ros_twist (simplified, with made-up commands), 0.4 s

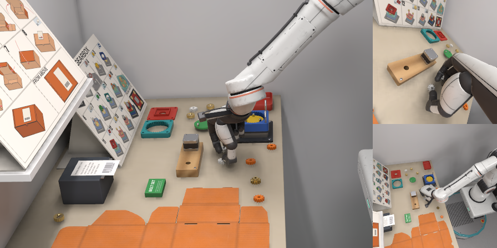R 555 -72 815, 1 -2 -100, 41 -91 2, 17, tips 24 40 155, 24 94 157, 9 62 105, -14 57 94, -30 55 84. Base. Camera 423 1433 1677, 13 -89 -44, -99 -11 -9

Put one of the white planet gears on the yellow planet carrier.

twist: {linear: {x: 0.000, y: 0.000, z: -0.023}, angular: {x: 0.00, y: 0.00, z: 0.00}}
gripper: {position: 0.017}
thumb: {thumb_x: 0.000, thumb_y: 0.000, thumb_z: 0.000}
index: {index_x: 0.000, index_y: 0.000, index_z: 0.000}
middle: {middle_x: 0.000, middle_y: 0.000, middle_z: 0.000}
ring: {ring_x: 0.000, ring_y: 0.000, ring_z: 0.000}
little: {little_x: 0.000, little_y: 0.000, little_z: 0.000}
cmd_vel: {linear: {x: 0.000, y: 0.000}, angular: {z: 0.000}}
